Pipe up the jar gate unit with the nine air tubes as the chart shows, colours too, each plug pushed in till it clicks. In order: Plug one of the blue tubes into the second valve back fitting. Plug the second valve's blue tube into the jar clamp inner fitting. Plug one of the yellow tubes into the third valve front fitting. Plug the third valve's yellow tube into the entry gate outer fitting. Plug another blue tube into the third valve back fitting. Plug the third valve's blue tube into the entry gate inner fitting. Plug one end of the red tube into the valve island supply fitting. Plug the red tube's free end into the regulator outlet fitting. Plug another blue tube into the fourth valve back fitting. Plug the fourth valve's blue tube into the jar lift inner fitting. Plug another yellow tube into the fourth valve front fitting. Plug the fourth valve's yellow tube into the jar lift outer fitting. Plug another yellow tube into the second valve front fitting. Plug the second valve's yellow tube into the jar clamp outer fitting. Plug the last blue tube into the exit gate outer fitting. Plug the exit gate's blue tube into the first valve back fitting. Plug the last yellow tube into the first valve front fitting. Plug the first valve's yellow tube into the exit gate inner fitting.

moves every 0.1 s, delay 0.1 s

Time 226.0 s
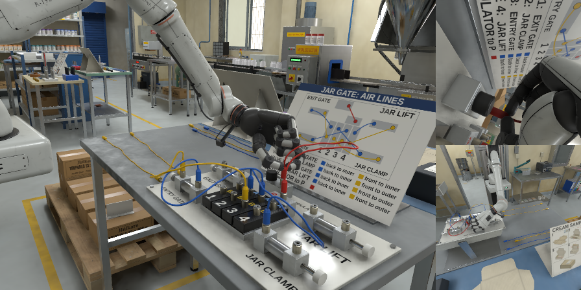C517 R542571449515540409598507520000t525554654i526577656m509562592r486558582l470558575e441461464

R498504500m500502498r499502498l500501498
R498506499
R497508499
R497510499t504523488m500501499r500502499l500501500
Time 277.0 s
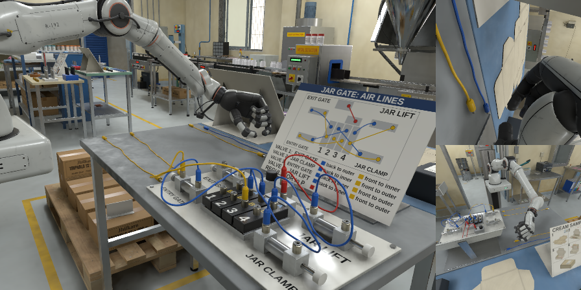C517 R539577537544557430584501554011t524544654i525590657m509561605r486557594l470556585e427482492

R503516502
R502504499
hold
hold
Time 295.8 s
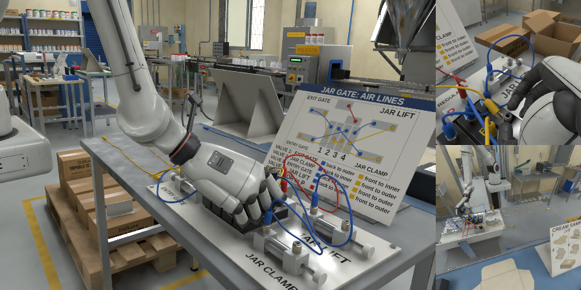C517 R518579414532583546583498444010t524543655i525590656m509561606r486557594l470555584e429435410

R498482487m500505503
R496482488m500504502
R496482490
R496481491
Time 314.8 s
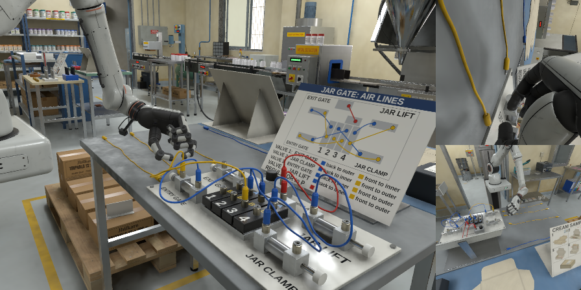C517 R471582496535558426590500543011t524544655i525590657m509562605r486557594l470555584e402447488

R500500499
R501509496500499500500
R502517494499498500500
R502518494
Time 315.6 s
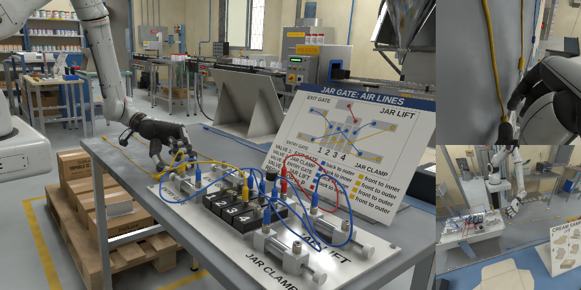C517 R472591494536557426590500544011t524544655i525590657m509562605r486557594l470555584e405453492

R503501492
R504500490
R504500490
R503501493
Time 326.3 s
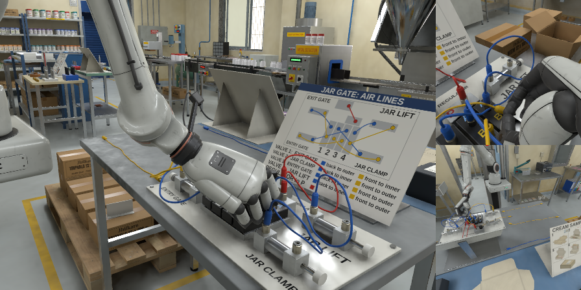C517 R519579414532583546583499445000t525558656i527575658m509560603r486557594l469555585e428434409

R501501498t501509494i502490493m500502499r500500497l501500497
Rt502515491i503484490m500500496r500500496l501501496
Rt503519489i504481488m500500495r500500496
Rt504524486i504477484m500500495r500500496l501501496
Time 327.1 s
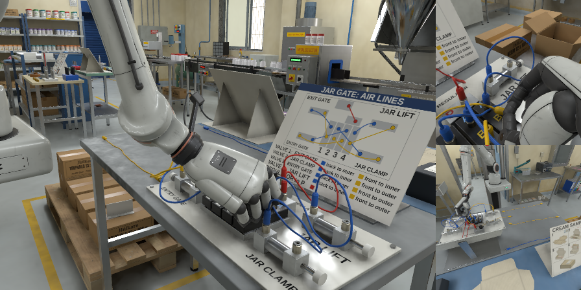C517 R519579413532583547584499445000t524560654i527573657m509560595r486557586l470557578e429434409

Rm500502498r500501496l500501497
R499497500t504521488i504479486
R499491500t503509493i502491492m500500503r499499503l501499502
R500484500t501492500i499508498m500499507r499499505l501497505
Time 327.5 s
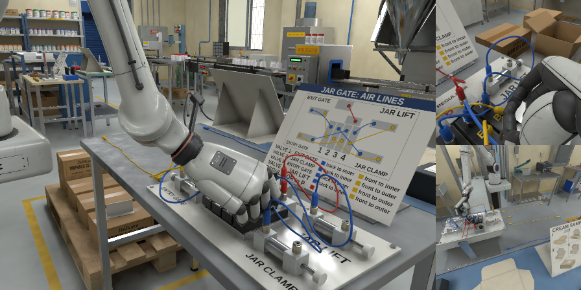C517 R519579413531582547584499445000t524560654i527573657m509562591r486558582l470558574e428434409

R500480500t501484503i498516500m500500513r500499510l501498508
R499480500t500485504m500500509r500500508l500499506
R499482500t500491500m500501506r500501505l500500505
R499486500i499502500r500501502
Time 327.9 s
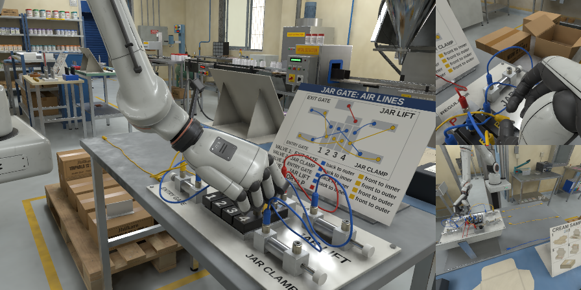C517 R519571413532582547583499445007t525546656i526587656m509561603r486557592l470556582e423430410

R499493501t500499499r500500501
hold
hold
R500499500
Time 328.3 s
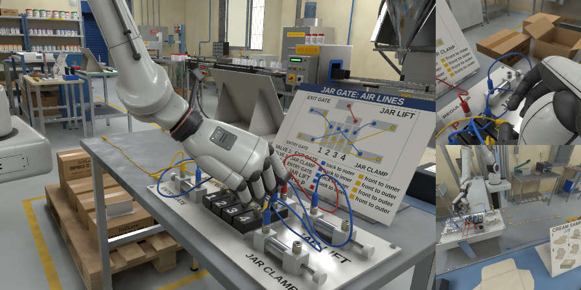C517 R519568413532582547583500445011t524543655i525590656m509562605r486557594l470556585e420428411

hold
hold
hold
hold
R499495501
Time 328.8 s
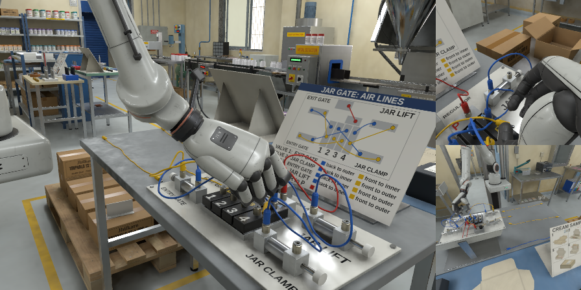C517 R519568413532582547584500445011t524543655i525590656m509562605r486557594l470556585e420428411

R498490501
R496482506
R492475513500499500500
R484477527499494500500
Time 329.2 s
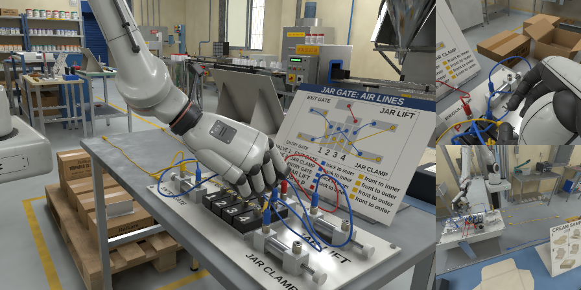C517 R519563414532582548584500445011t524543655i525590656m509562605r486557594l470556585e417425413

R477482540499489500500
R475489546499485500500
R474494547498482500500
R475498545498481500500
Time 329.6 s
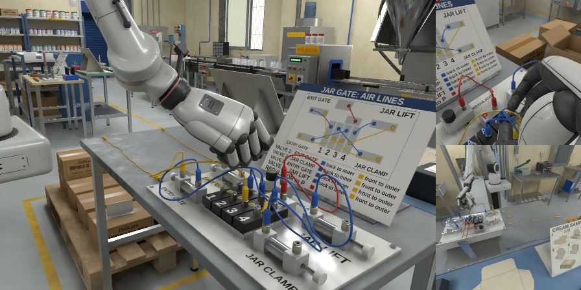C517 R510555430525583550590498457011t524543655i525590656m509562605r486557594l470556585e406419418

R477498543499480501500
R477499542499480501500
R478499541499480500500
R478502540499480500500
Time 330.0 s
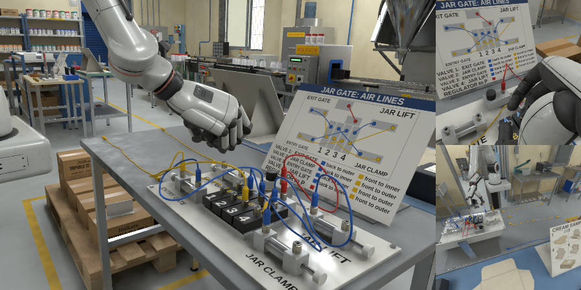C517 R499555449510585551599497484011t524543655i525590656m509562605r486557594l470556585e402418422

R479505539499480501500
R479511539499480501500
R479517538499480500500
R480526537499481500500
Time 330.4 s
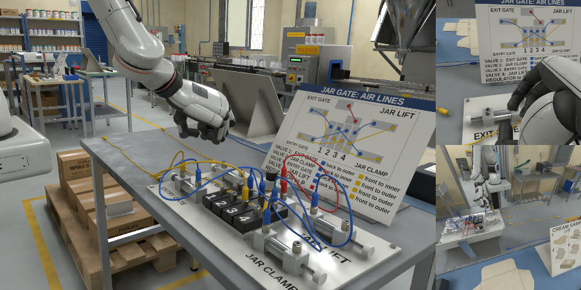C517 R490557466495587549599498513011t524543655i525590656m509562605r486557594l470556585e404418425

R481533536499481501500
R483540532499482500500
R485543527499485500500
R488538521500490500500
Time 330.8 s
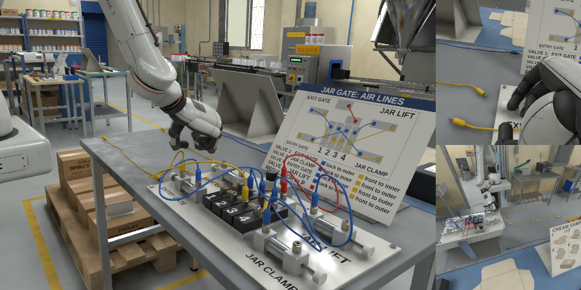C517 R481571481481588543591499541011t524543655i525590656m509562605r486557594l470556585e418425430

R491528515500495500500
R495515508500498499500
R498504502
hold
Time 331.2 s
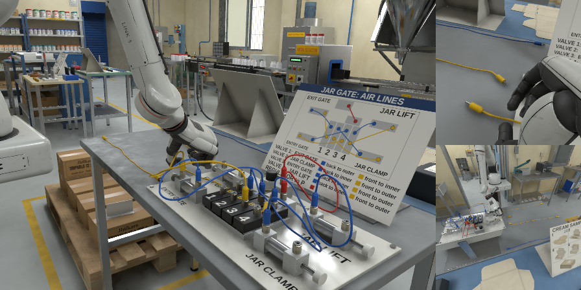C517 R477583488477588540586500550011t524543655i525590656m509562605r486557594l470556585e428433435

hold
R496505515500505500500
R491510530500509501500
R488513536499510501500
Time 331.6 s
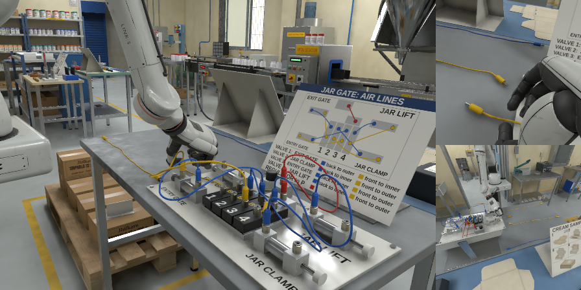C517 R477584491478588541588500548011t524543655i525590656m509562605r486557594l470556585e428434437

R490512533499510500500
R491513524500507499500
R494514515500503499500
R498511507
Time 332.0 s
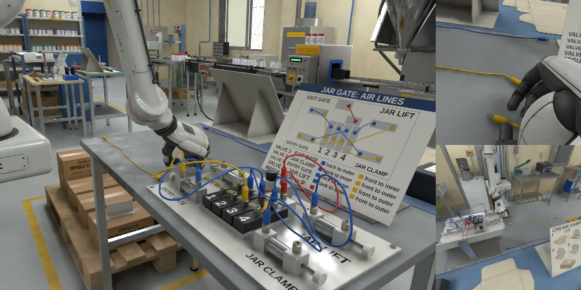C517 R474590504483589543593501536011t524543655i525590656m509562605r486557594l470556585e428437449

R499507502
R499504499
R499503499
R500501500
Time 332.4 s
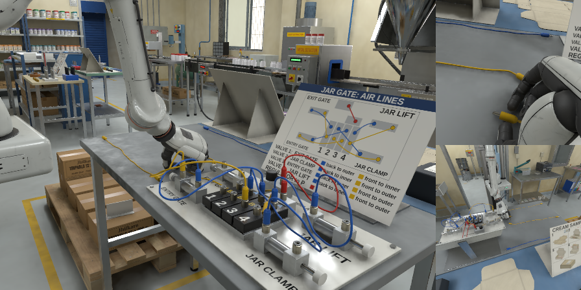C517 R473594506483589543594501535011t524543655i525590656m509562605r486557594l470556585e430440451

hold
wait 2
Rt499505500i500496500
hold
Ri501495500
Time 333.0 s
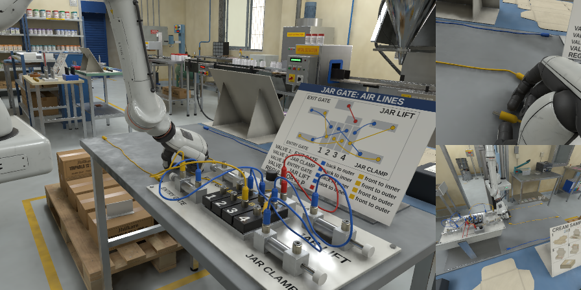C517 R473594506483589543594501535009t525545654i525589656m509562605r486557594l470556585e430440452

Rt500502500i501496500
Ri501496500
Rt499502500i500495500
Rt499503501
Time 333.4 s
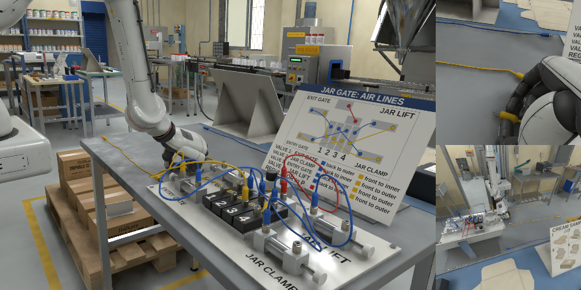C517 R473595506483589543594501535002t525549654i526583656m509562605r486557594l470556585e430440452

Ri500499500
Rt500503499i501497498r500500499l500500499
Rt501511494i502488493m500500496r500500496l500500497
Rt502519490i504481489l501500496
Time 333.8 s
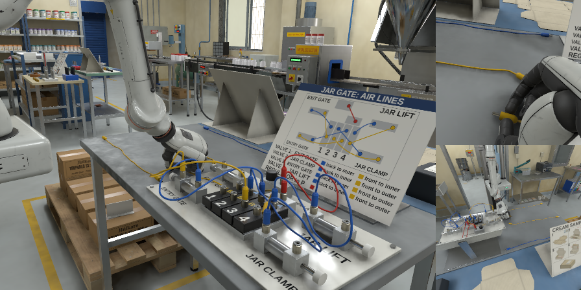C517 R473594506483589543594501535000t525551655i526581657m509562605r486557594l470556585e430440452

Rt502520489i504480488m500500495r500500496l501501496
R499496499t502519490i504482490m500500495r500500496l501501496
R499491499t502515493i503485493r500500496
R500481499500500499500t501511495i502489495m500500496r500501496l500501497
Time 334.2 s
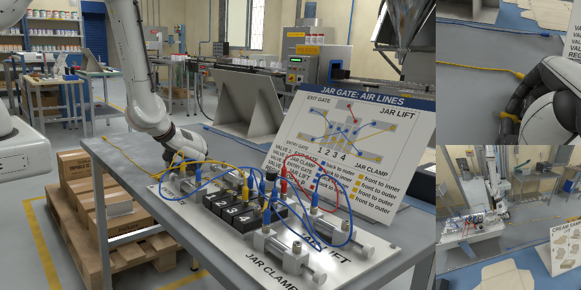C517 R473594506483589543594501535000t525552653i526579655m509562599r486557588l470557579e430440451

R501469499501500498500t501509496i502492496m500500496r500501496l500501497
R502461499502501496500t501511495i502490495m500500496r500501496l500501497
R504458499502502494500t501513494i502488494m500500496r499501496l500501497
R505458498502502494500t502515492i502486492m500501496l500501497
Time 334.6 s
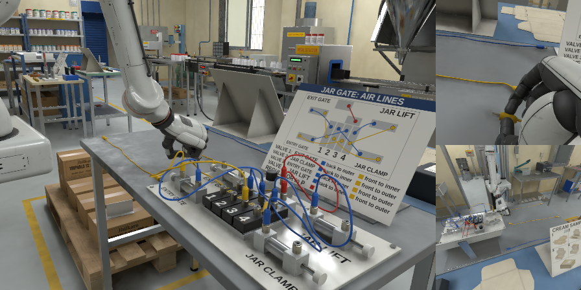C517 R474582506487589544594497534000t525551654i527578656m510562593r486558583l470558575e422431448

R506458498503503494500t502518491i502484491r499502498l500501498
R507458498503503493500t503520489i504482489m500502498
R507459499503503493500t503522488i504480488r500502499
R507458499503503493500r500502499
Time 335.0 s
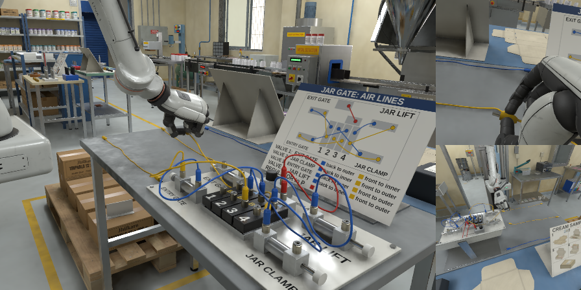C517 R478564505498588548594486530000t525552654i526578656m510563589r486559580l469559573e408422441

R507458498504503493500t503523488i504479488
R507459498504503493500
R508460498504503493500
R507458499504504493500
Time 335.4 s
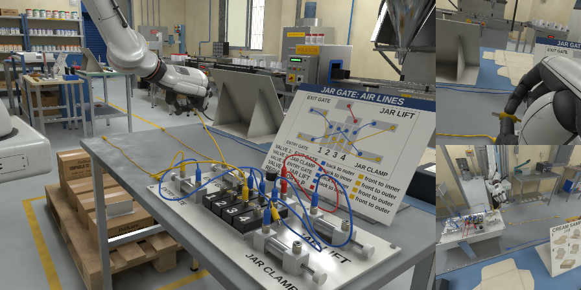C517 R482546505511585552594474524000t525552654i527578656m510564589r486561579l469559572e394416435

R506459500504504493500
R503459504504502493500
R498460508504501494500
R491464514504499495500t502521488i503480488
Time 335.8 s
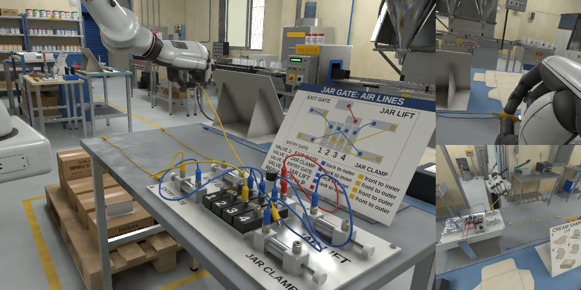C517 R485528506522580556591463517000t525552655i527578656m510564589r486561579l469559572e382413429

R483471521504497496500t502518491i502484491l500500499
R478480526504496498500t503520489i503482489
R474488528503495499500t503522488i504480488
R471494529502494501500t503523487i504479487l501500500
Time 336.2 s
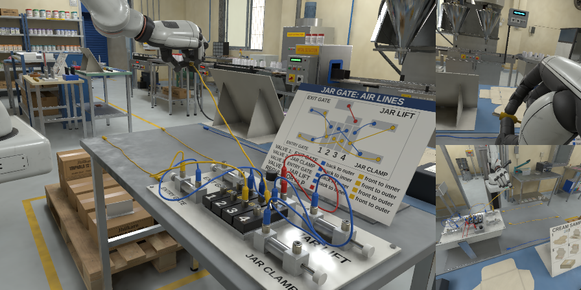C517 R479514515525576560588456518000t525552655i526578656m510564589r486561579l468559572e372413425

R470497529501493502500
R471498530501493502500i504479487
R471499530501494502500
R470499530501494502500
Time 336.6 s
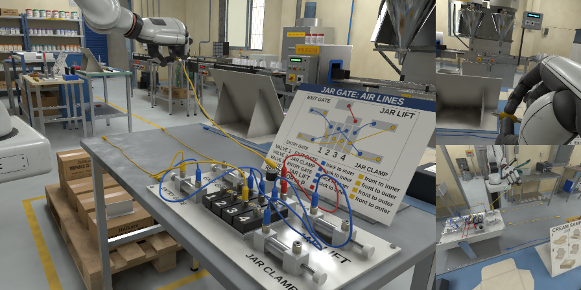C517 R466513528519575564587457525000t525552654i527578656m510564589r486561579l469559572e371413423

R470499530501493502500
R471499528501493503500
R471499529501494503500
R471500529500494503500
